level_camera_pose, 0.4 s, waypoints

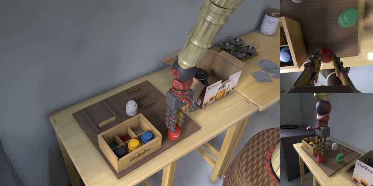R 155 806 701, 0 100 -1, 86 0 50, 34. Camera 1640, 1 67 74, 100 -1 0
R539702425500600499586500550034

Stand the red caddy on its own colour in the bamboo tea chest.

R536687425500600499586500552029
